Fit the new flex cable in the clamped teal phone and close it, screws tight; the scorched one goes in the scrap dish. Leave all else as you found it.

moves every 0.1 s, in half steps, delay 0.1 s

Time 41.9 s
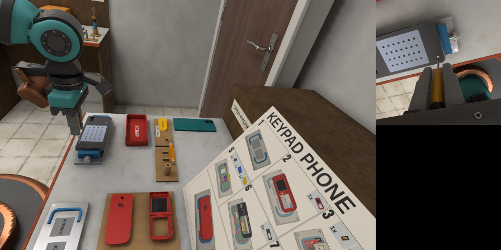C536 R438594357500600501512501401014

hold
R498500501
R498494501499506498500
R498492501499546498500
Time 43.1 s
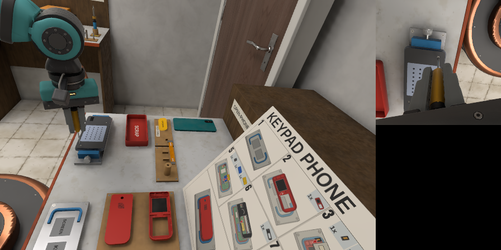C536 R438593357499600500408499460014

R500498500500652497500
R499498498499652498500
R499498498500652500500
R497498500500652500500
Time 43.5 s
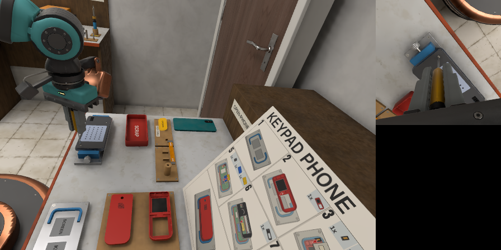C536 R438593357500600500409500541014

R497498500500652500500
R497498500500652500500
R499498498500646500500
R499504498499606498500
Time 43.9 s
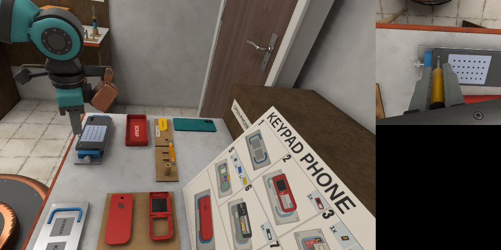C536 R438593357500600500468500595014

R499510498499554498500
R497510500500478500500
R498506501500418500500
R498506501500374500500
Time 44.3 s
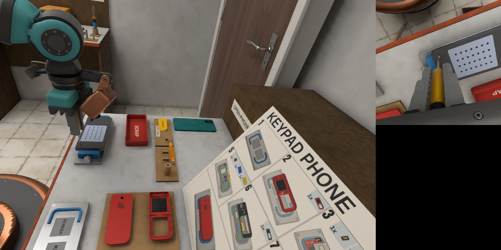C536 R438594357500600500493500600014

R498506501500356500500
R498506501500348500500
R498506501500346500500
R497506500500346500500
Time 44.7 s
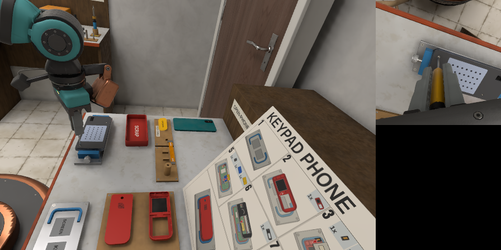C536 R438594357500600500427500568014

R497506500500346500500
R497506500500344500500
R497506500498344501500
R497506500498344501500
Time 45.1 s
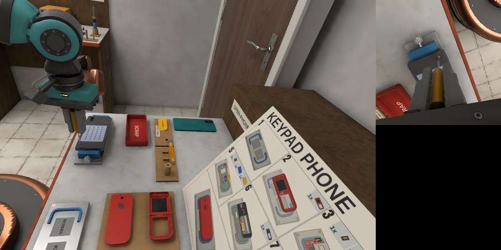C536 R438594357501600500400501492014

R497506500498346501500
R499506498498346501500
R499506498498346501500
R499506498498344501500
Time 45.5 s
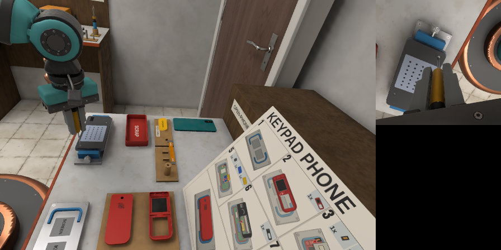C536 R438594357500600501438501421014

R499506498499352498500
R499506498499390498500
hold
hold
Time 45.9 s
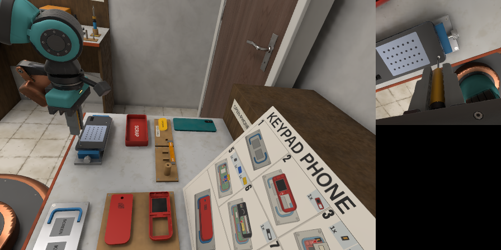C536 R438594357500600501506501400014

hold
hold
hold
R499496498
R499486498500506500500
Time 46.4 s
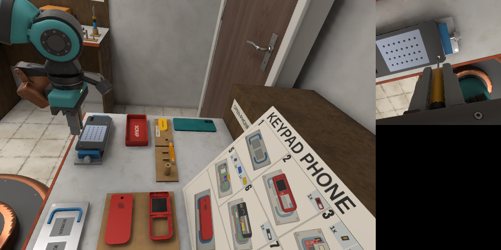C536 R438594357500600500512500401014

R500484500500544500500
R501486504500588500500
R502492509500622500500
R503496513500638500500
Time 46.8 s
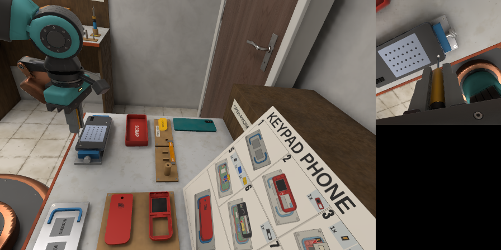C536 R438592357500600500486500401014

R501498517500642500500
R504498520500644500500
R505498525500644500500
R506496526502644499500
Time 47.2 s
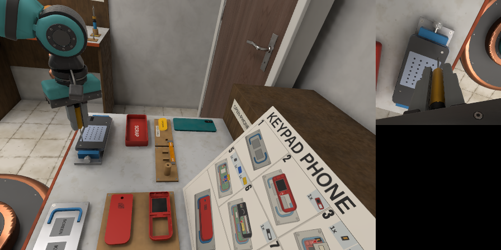C536 R439592360500600500421500439014

R506498529502644499500
R506498532502642499500
R509498535500642500500
R510498536500644500500
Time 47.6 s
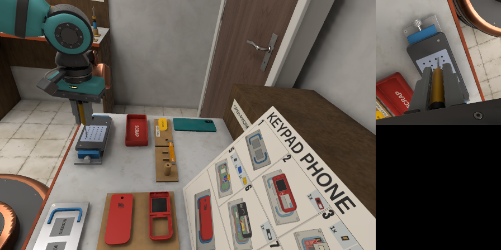C536 R440592365500600500401500512014

R508498538500644500500
R508498538500644500500
R508498538500644500500
R508498538500644500500
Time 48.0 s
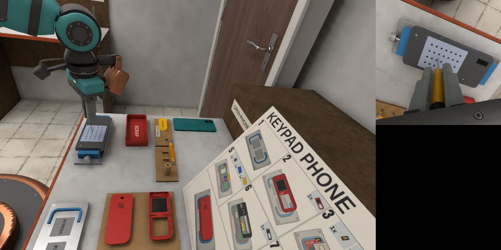C536 R442592371500600500438500579014

R508498538500644500500
R508498538500642500500
R508498538500642500500
R509498535500644500500
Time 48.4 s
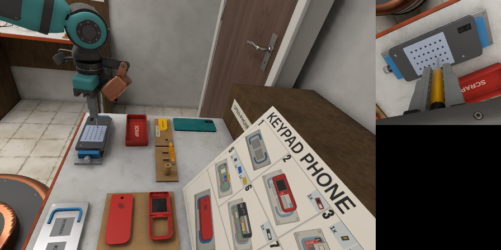C536 R444592376500600500511500599014

R507498533500644500500
R507498530500644500500
R506498529500644500500
R506498526500644500500
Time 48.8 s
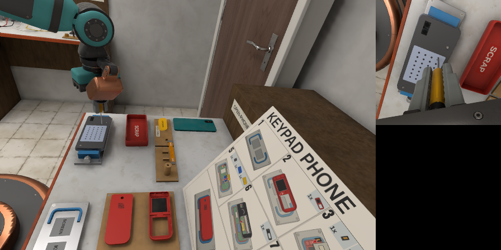C536 R445592382500600500578500563014

R504498523500646500500
R503498519500648500500
R502498514500648500500
R501498510500648500500
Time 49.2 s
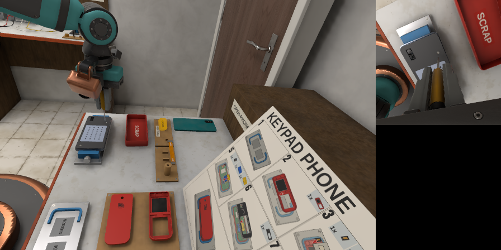C536 R446592385500600500599500488014

R500498506500618500500
R498498504501574502500
hold
hold
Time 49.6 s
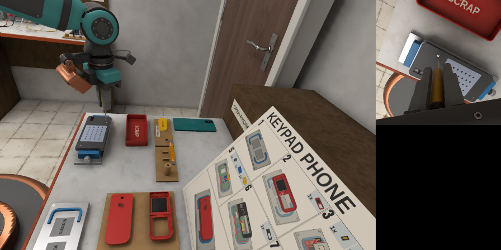C536 R446592387500600500575500434014

hold
hold
R499498498499500498500
hold
hold
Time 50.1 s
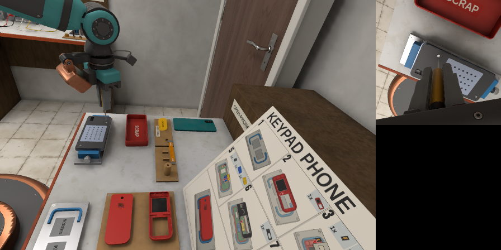C536 R446592387500600500574500432014

hold
R499504498
R499512498
R499516498
R499514498500494500500
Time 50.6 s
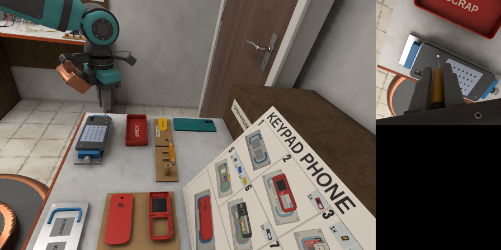C536 R446593387500600500574500432014

R497508500500456500500
R499506498500412500500
R499506498500374500500
R499506498500358500500
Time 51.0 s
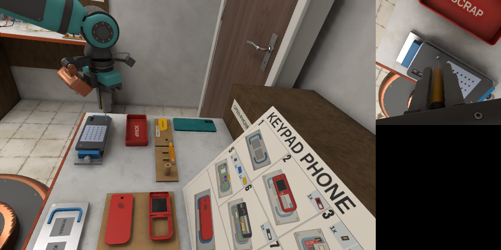C536 R446594387500600500584500446014

R499506498500352500500
R499506498500350500500
R499506498499350498500
R499506498499350498500
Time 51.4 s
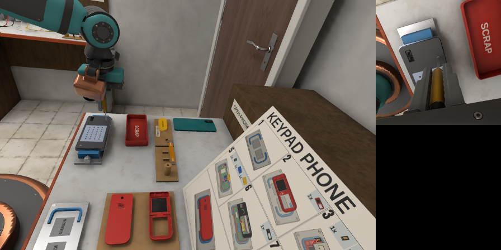C536 R446594387500600501598500521014

R499506498499350498500
R499506498499350498500
R499506498499348498500
R499506498499348498500
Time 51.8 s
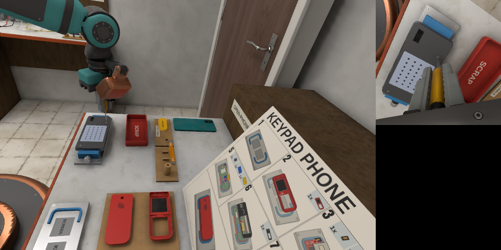C536 R446594387500600500553500585014

R499506498499348498500
R499506498500350500500
R499506498500350500500
R499506498500350500500
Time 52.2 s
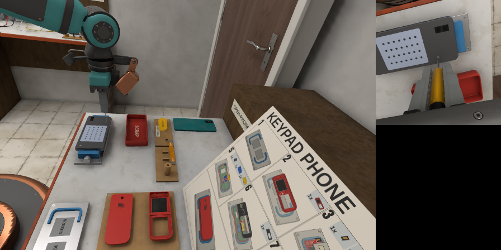C536 R446594387500600500474500597014

R499506498500350497500
R499506498500350497500
R499506498500348497500
R500506500499348498500
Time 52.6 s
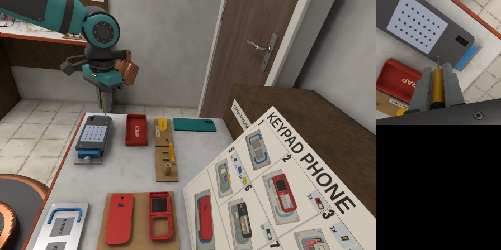C536 R446594387500600500412500548014

R500506500500348500500
R500506500500350500500
R497506500500350500500
R497506500502350499500
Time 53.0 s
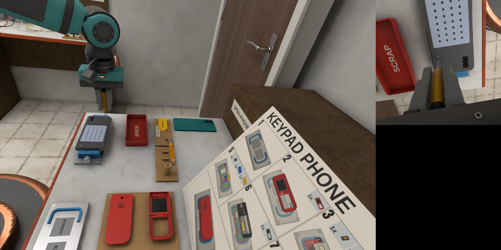C536 R446594387499600500405499469014

R497506500502350499500
R499506498500350500500
R499506498500350500500
R499506498500348500500
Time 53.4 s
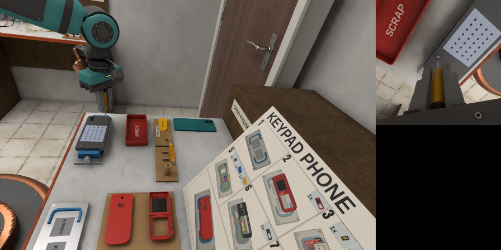C536 R446594387500600500457500410014

R499506498500368500500
R499506498499412498500
hold
hold
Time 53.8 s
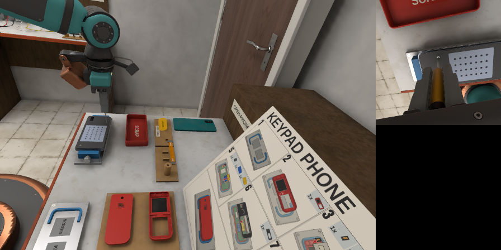C536 R446594387499600500528501404014

hold
hold
R499498498
R499492498500506500500
R499492498500544500500
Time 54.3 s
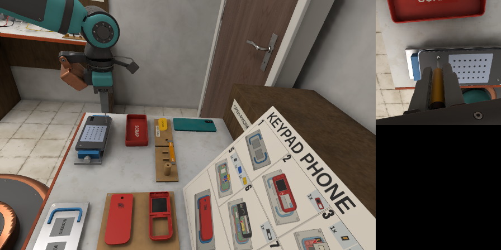C536 R446594387500600500534500406014

R497492500500588500500
R497494500500624500500
R498496501500640500500
R498496501500644500500
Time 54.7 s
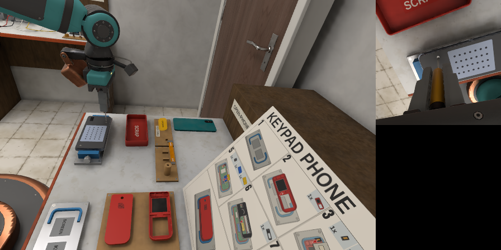C536 R446593387500600500499500400014

R498498501500646500500
R499498498502648499500
R499498498500648497500
R499498498499648498500
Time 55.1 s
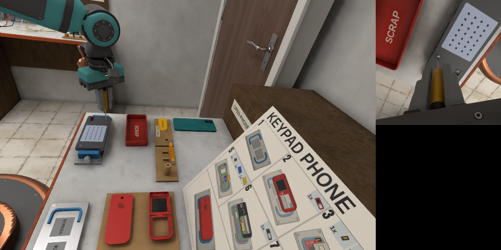C536 R446593387499600500428500430014

R499498498500648500500
R500498500500648500500
R499498498502648499500
R499496498500648500500
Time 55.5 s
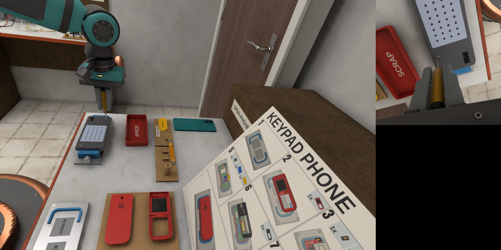C536 R446593387500600500400500504014

R499496498500648500500
R499498498500648500500
R499498498499648498500
R499498498499648498500
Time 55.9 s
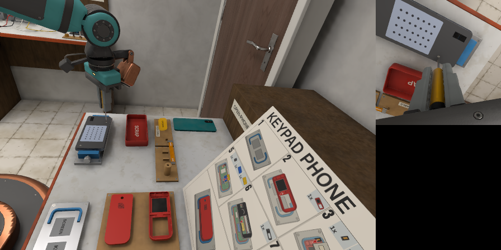C536 R446593387500600500433500575014

R499498498500650500500
R499498498500650500500
R497498500500648500500
R497498500500648500500
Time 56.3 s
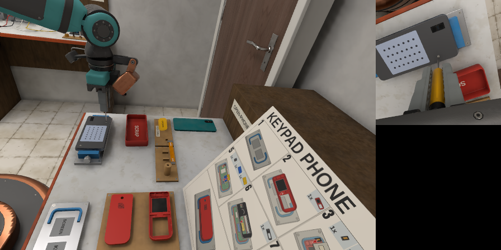C536 R447593387500600500508500600014

R497498500500648500500
R499498498500648500500
R499498498500646500500
R499502498500612500500
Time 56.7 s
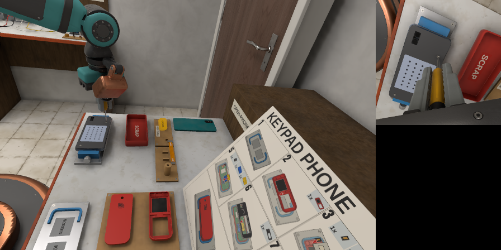C536 R446593387500600500578500563014

R497508500
R497510500500494500500
R497508500500430500500
R499506498500384500500
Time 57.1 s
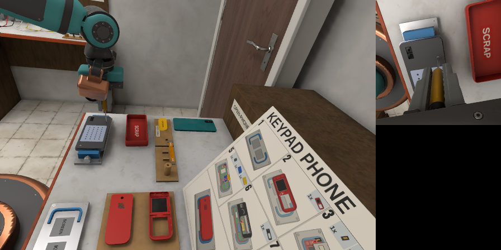C536 R446594386500600500597500522014

R499506498500360500500
R499506498498352501500
R499506498498350501500
R499506498500350500500
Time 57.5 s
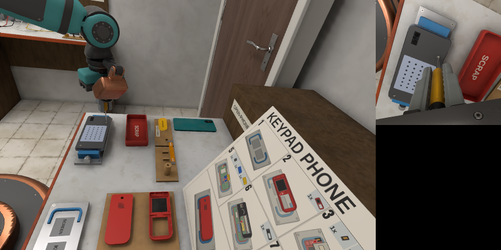C536 R446594387500600500563500577014

R499506498500350500500
R497506500500348500500
R497506500499348498500
R497506500499348498500
